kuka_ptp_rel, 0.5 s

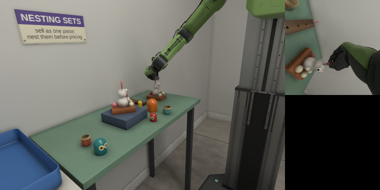R joints -29 50 95 -107 70, 122 -577 153, -76 -20 -62, 20 -98 8, 0, tips 14 41 124, 24 54 125, 6 55 125, -10 43 56. Torso joints 928. Base. Camera 966 123 376, -69 -67 -29, -69 73 -5

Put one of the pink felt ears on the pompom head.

PTP_REL {A1 0.10, A2 -0.15, A3 -0.84, A4 0.78, A5 -0.04}
GRIP(0.1)
